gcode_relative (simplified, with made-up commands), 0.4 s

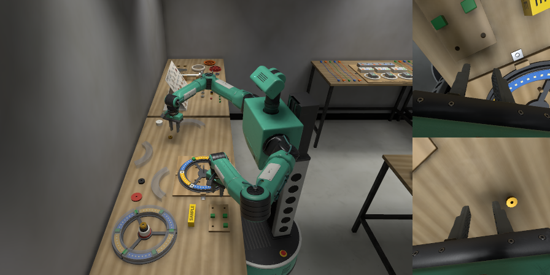R 539 -339 126, 0 0 -100, 82 -57 0, 37. L 368 204 83, 0 0 -100, 68 -73 0, 37. Base. Camera 577 1145 1104, -13 -80 -58, -99 17 -1

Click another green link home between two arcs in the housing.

T1 G91 G1 X-0.1 Y0.3 Z0.2
T2 G91 G1 X-0.6 Y84.5 Z0.2 A0.0 B0.2 C23.2 S36.8
